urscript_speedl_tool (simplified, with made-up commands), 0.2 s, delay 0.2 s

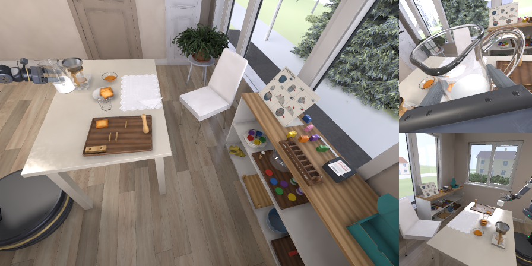R -732 619 911, 78 28 56, 60 -5 -80, 90. Base. Camera 942, 8 74 66, 99 -11 0

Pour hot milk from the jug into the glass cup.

speedl(in_tool([0.049, -0.145, 0.115, -0.04, 0.02, 0.01]), a=5)
rq_move(89)
set_base([0.000, 0.000, 0.00])
